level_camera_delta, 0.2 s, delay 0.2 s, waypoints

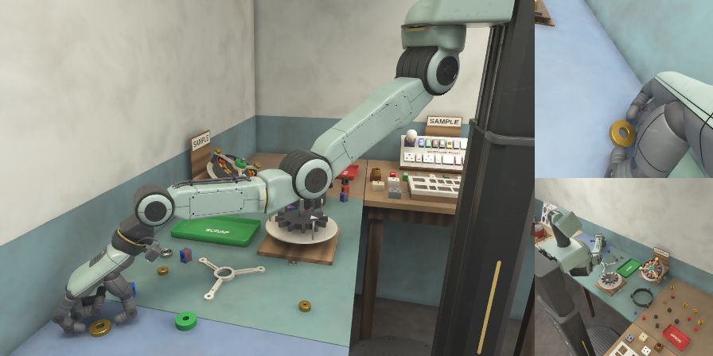R -328 508 594, 2 100 -6, -94 0 -35, 30, tips 21 22 131, 21 91 132, 8 53 89, -13 48 79. Base. Camera 512, 0 32 95, 100 0 0

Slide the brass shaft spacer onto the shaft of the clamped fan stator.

R500510500499500500501t500499500i500500500m500501499r500500500
